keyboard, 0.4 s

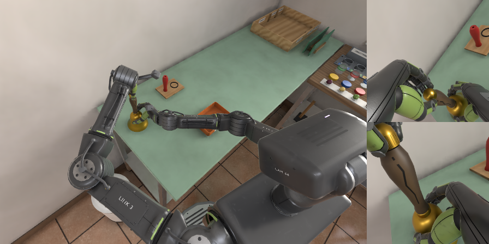R -176 793 583, -79 61 -2, -3 0 100, 54, tips 15 10 124, 24 77 125, 6 82 125, -10 43 56, -22 41 51. L -171 641 579, 0 100 1, 33 1 -94, 17, tips 15 -32 124, 21 -65 125, 3 -64 125, -12 -59 122, -28 -61 109. Base. Camera 855, 6 82 57, 100 -7 0

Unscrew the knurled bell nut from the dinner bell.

R> x15 L> w3 q45 l1 x15 thumb 0 -1 0 index 0 1 0 middle 0 1 0 little 0 1 0
